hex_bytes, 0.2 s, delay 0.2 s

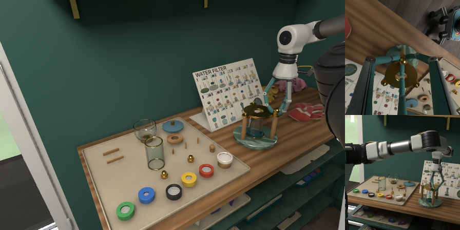R 407 423 780, -1 100 -1, -85 -1 -53, 20, tips 0 -14 198, 14 8 199, -17 8 199. Base. Camera 575, -3 47 88, 100 6 0

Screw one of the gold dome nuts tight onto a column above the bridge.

80C7FE8017FE7FC93BF8E8007E980280080080081981B800800800800
